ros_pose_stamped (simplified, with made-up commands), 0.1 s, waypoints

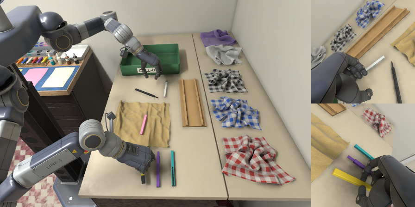R 500 -307 19, 0 1 -100, 100 4 0, 1, tips 18 34 106, 22 56 108, 7 45 63, -10 43 56, -22 42 51. L 514 137 78, -1 0 -100, -99 14 1, 31, tips 15 -24 125, 21 -69 125, 4 -70 125, -12 -70 121, -28 -72 109. Base. Camera 602 -637 641, -7 71 -70, 100 4 -7
right_pose: {position: {x: 0.4997, y: -0.3069, z: 0.0190}, orientation: {x: -0.694, y: -0.720, z: -0.002, w: 0.004}}
right_gripper: {position: 0.0011}
right_thumb: {thumb_x: 0.0176, thumb_y: 0.0343, thumb_z: 0.1062}
right_index: {index_x: 0.0216, index_y: 0.0558, index_z: 0.1084}
right_middle: {middle_x: 0.0068, middle_y: 0.0450, middle_z: 0.0627}
right_ring: {ring_x: -0.0099, ring_y: 0.0426, ring_z: 0.0562}
right_little: {little_x: -0.0219, little_y: 0.0422, little_z: 0.0507}
left_pose: {position: {x: 0.5139, y: 0.1368, z: 0.0775}, orientation: {x: 0.654, y: -0.756, z: -0.003, w: 0.002}}
left_gripper: {position: 0.0305}
left_thumb: {thumb_x: 0.0148, thumb_y: -0.0239, thumb_z: 0.1245}
left_index: {index_x: 0.0210, index_y: -0.0692, index_z: 0.1254}
left_middle: {middle_x: 0.0040, middle_y: -0.0696, middle_z: 0.1254}
left_ring: {ring_x: -0.0124, ring_y: -0.0701, ring_z: 0.1212}
left_little: {little_x: -0.0277, little_y: -0.0717, little_z: 0.1093}
base: {forward: 0.0000, left: 0.0000, turn_left: 0.000}

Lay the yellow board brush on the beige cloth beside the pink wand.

right_pose: {position: {x: 0.5003, y: -0.3024, z: 0.0198}, orientation: {x: -0.698, y: -0.716, z: 0.000, w: -0.001}}
right_gripper: {position: 0.0002}
right_thumb: {thumb_x: 0.0195, thumb_y: 0.0443, thumb_z: 0.1022}
right_index: {index_x: 0.0210, index_y: 0.0468, index_z: 0.1031}
right_middle: {middle_x: 0.0068, middle_y: 0.0450, middle_z: 0.0626}
right_ring: {ring_x: -0.0100, ring_y: 0.0429, ring_z: 0.0562}
right_little: {little_x: -0.0216, little_y: 0.0422, little_z: 0.0506}
left_pose: {position: {x: 0.5139, y: 0.1367, z: 0.0775}, orientation: {x: 0.651, y: -0.759, z: -0.001, w: 0.000}}
left_gripper: {position: 0.0309}
left_thumb: {thumb_x: 0.0150, thumb_y: -0.0236, thumb_z: 0.1242}
left_index: {index_x: 0.0209, index_y: -0.0697, index_z: 0.1254}
left_middle: {middle_x: 0.0040, middle_y: -0.0700, middle_z: 0.1254}
left_ring: {ring_x: -0.0124, ring_y: -0.0692, ring_z: 0.1212}
left_little: {little_x: -0.0275, little_y: -0.0715, little_z: 0.1093}
base: {forward: 0.0000, left: 0.0002, turn_left: 0.000}
